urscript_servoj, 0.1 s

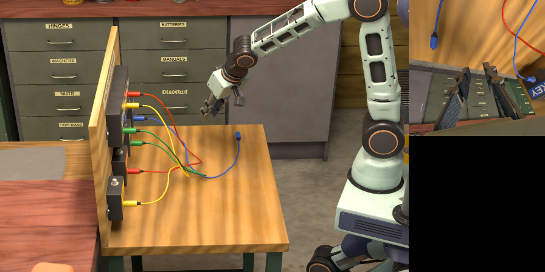R joints -10 7 -7 120 -29 30 54, 533 -47 107, 45 -23 -86, 48 88 1, 30. Torso joints 244. Base. Camera -93 1516 1043, 33 -79 -52, -92 -38 0
servoj([-0.1695, 0.1254, -0.1297, 2.0895, -0.5013, 0.5176, 0.9357])
rq_move(200)
set_torso([0.244])
set_base([0.000, 0.000, 0.0000])

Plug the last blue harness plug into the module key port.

servoj([-0.2537, 0.0929, -0.1702, 2.1696, -0.6577, 0.6028, 1.3140])
